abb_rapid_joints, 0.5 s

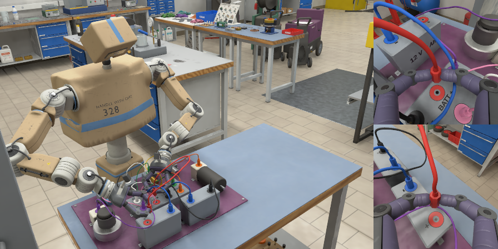R joints 59 57 -65 94 -28 -3 162, 570 -254 150, 67 55 -50, 64 -77 0, 9, tips 0 -14 130, 0 11 130. L joints 52 5 -73 84 -24 -29 148, 454 -147 96, 43 -76 -50, -87 -49 0, 9, tips 0 13 130, 0 -12 131. Torso joints 497. Base. Camera 1305 -797 906, -64 63 -44, 72 69 -4
T_ROB_R: MoveAbsJ [58.8,57.0,-65.1,93.9,-28.2,-2.8,161.7], vmax, fine, tool0;
T_ROB_R: g_MoveTo 9.1;
T_ROB_R: Set_thumb [0.0,-14.3,129.7];
T_ROB_R: Set_index [0.0,11.5,130.2];
T_ROB_L: MoveAbsJ [51.8,5.4,-72.5,84.0,-23.5,-29.4,147.5], vmax, fine, tool0;
T_ROB_L: g_MoveTo 8.6;
T_ROB_L: Set_thumb [0.0,13.2,130.2];
T_ROB_L: Set_index [0.0,-12.0,131.3];
Set_torso [497.5];
Set_base [0.0,0.0,0.0];

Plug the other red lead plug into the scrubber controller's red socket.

T_ROB_R: MoveAbsJ [58.8,57.0,-65.1,93.9,-28.3,-2.9,161.7], vmax, fine, tool0;
T_ROB_R: g_MoveTo 0.0;
T_ROB_R: Set_thumb [0.0,-3.3,123.7];
T_ROB_R: Set_index [0.0,-6.6,118.2];
T_ROB_L: MoveAbsJ [51.9,5.1,-72.5,83.8,-23.5,-29.5,147.5], vmax, fine, tool0;
T_ROB_L: g_MoveTo 0.0;
T_ROB_L: Set_thumb [0.0,-11.2,110.7];
T_ROB_L: Set_index [0.0,24.4,97.7];
Set_base [0.0,-0.1,0.0];
